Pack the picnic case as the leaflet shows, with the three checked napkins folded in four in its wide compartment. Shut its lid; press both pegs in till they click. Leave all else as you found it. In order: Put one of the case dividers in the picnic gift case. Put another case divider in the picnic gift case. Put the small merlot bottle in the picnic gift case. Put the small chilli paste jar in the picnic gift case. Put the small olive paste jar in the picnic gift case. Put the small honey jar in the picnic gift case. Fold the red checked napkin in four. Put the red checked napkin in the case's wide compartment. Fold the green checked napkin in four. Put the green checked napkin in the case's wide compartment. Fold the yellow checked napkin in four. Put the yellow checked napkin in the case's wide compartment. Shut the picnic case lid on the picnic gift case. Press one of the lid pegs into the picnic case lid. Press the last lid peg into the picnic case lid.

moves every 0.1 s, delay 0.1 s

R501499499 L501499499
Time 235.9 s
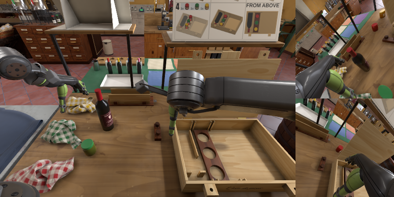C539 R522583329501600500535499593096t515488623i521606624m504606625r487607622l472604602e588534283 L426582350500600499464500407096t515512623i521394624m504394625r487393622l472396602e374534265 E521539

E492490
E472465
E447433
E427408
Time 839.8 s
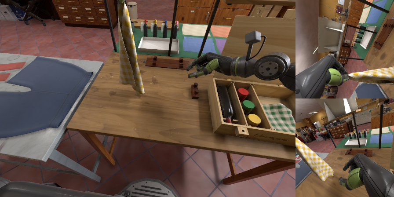C550 R538575351418557500500499600013t515527625i515566625m507543574r490540566l478539559e624550265 L481524364443576529474517405000t513460625i517448626m506455563r490457556l478458551e434486289 E508550

hold
hold
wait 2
R496500500500501501500t500503500i500499500 L500499500
R493501500500502503500t500508498i501494499m500500499r500500499l501500499 L501499500500498500500
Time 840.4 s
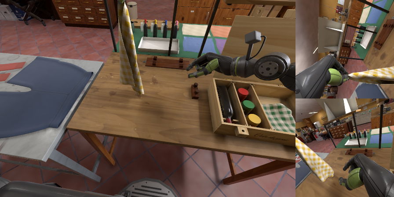C550 R538575351418557500500499600013t515527625i515566625m507543574r490540566l478539559e624550265 L481524364443576529474517405000t513460625i517448626m506455563r490457556l478458551e434486289 E508550

R490504500501503505500t500504499i500497499m499500500r500501500l501500500 L502498501500497500500
R487505501501504506500t500508498i501493498m500500498r500501498l500501499 L503498502500496500500e509505508
R485505501501504507500t500497501i500502501m500500501r500500501l500500501e497499506 L503497502500495500500e510507511
R485505501502504508500l500500501 L503498503500494500500e512506509
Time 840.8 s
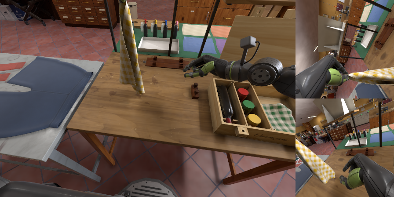C550 R534577351414552504504499600004t515533623i516562624m506543573r490541565l479539559e624550267 L482523364441576527478517404000t513460625i517448626m506455563r490457556l478458551e437487290 E508550

R485505500502504508500 L504497503500495500500
R485506499501504507500 L504497503500495500500
R485505500501504507500t500499500 L504497502500494500500
R485505501501505507500 L503497503500494500500
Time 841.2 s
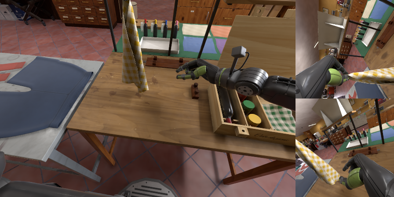C550 R528579352410541510510498599009t515530624i516564625m506543574r490540566l479539560e622555269 L485523366439577522486517402000t513460625i517448626m506455563r490457556l478458551e443488293 E508550

R485505501501505508500 L504497503500495500500
R485506501501505508500 L504497503500495500500
R485506501502504507500 L503497503500494500500
R485505501502504507500 L503497503500494500500
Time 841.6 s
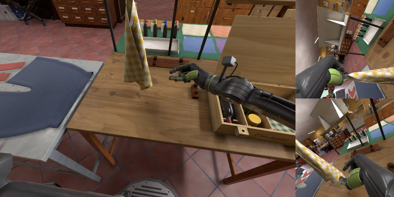C550 R521581353406530516517499599009t515530624i516564626m506543575r490540566l479539560e619572270 L487522367438577516494516402000t513460625i517448626m506455563r490457556l478458551e449490294 E508550

R485505501501504507500 L504497503501495500500
R485506501501504508500 L504497502501495500500
R485506501502505508500 L503497502500495500500
R485505500502505507500 L502498501500496500500
